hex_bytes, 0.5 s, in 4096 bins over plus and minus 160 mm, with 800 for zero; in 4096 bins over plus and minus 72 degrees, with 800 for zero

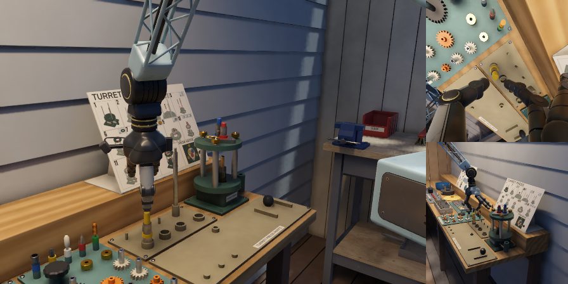R -160 352 857, -2 100 9, -24 -9 97, 30, tips 0 -28 175, 30 124 157, 0 25 178, -30 125 157. Camera 488, 0 24 97, 100 -2 0

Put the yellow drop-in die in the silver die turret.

7F27D89A9800800800CE2800800800800800800800800800800800800
